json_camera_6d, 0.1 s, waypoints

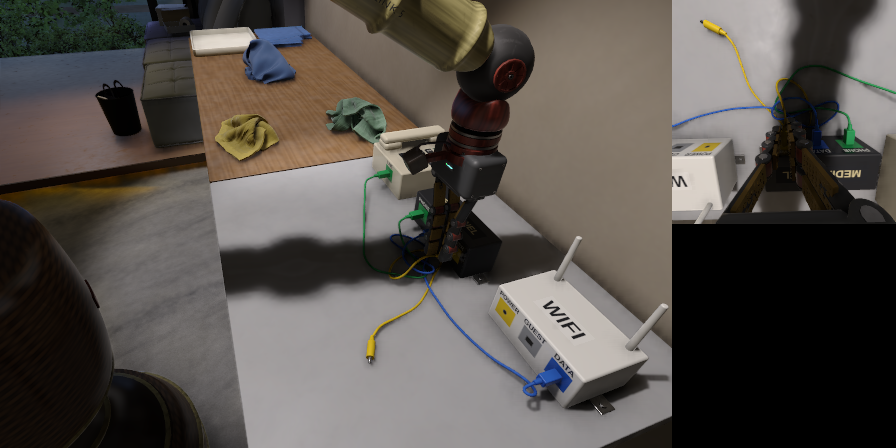R 170 36 609, -3 78 62, -34 -60 73, 9. Camera 1175, 1 -78 -63
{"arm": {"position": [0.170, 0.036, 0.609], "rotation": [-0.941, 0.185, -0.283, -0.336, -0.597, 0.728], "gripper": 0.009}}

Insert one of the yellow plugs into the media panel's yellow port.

{"arm": {"position": [0.180, 0.034, 0.613], "rotation": [-0.941, 0.209, -0.266, -0.338, -0.596, 0.728], "gripper": 0.000}}
